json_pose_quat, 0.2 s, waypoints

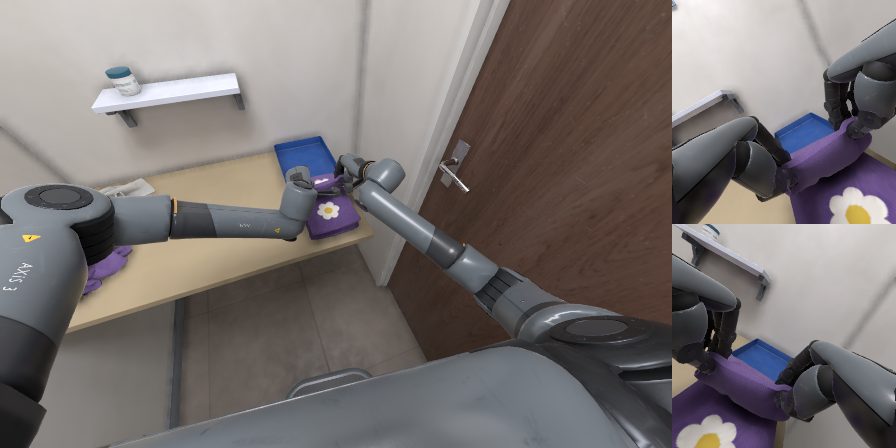R 685 -148 135, 36 25 -90, 91 13 40, 1, tips 16 40 122, 24 58 126, 6 57 126, -13 49 121. L 667 -39 131, 41 -14 -90, -91 -12 -39, 1, tips 20 -33 123, 24 -52 125, 6 -49 124, -13 -47 121. Base. Head -12 52. Camera 124 -15 632, 60 -13 -79, -21 -98 0
{"right": {"position": [0.685, -0.148, 0.135], "rotation": [0.060, 0.624, 0.748, 0.218], "gripper": 0.001, "thumb": [0.016, 0.040, 0.122], "index": [0.024, 0.058, 0.126], "middle": [0.006, 0.057, 0.126], "ring": [-0.013, 0.049, 0.121]}, "left": {"position": [0.667, -0.039, 0.131], "rotation": [0.087, -0.721, 0.656, -0.204], "gripper": 0.001, "thumb": [0.020, -0.033, 0.123], "index": [0.024, -0.052, 0.125], "middle": [0.006, -0.049, 0.124], "ring": [-0.013, -0.047, 0.121]}, "base": [0.000, 0.000, 0.000], "head": [-0.208, 0.908]}

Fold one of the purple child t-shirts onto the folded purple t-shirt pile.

{"right": {"position": [0.676, -0.149, 0.125], "rotation": [0.054, 0.626, 0.750, 0.209], "gripper": 0.000, "thumb": [0.019, 0.055, 0.116], "index": [0.024, 0.044, 0.120], "middle": [0.006, 0.049, 0.121]}, "left": {"position": [0.658, -0.041, 0.122], "rotation": [0.081, -0.722, 0.658, -0.197], "gripper": 0.000, "thumb": [0.023, -0.072, 0.103], "index": [0.022, -0.025, 0.111], "middle": [0.006, -0.038, 0.118], "ring": [-0.012, -0.048, 0.121]}, "head": [-0.211, 0.908]}
